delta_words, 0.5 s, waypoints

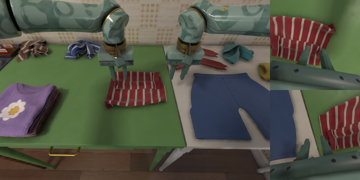R 167 347 363, 0 100 -1, -100 1 4, 32. L -61 343 354, 0 100 0, -100 0 -3, 31. Base. Head 0 50. Camera 1247, 0 77 64, 100 0 0

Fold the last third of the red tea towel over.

R left 14 away 15 cw 12 tipleft 2 L left 12 away 16 tipnear 1 ccw 12 tipright 2 open 2 B500500500
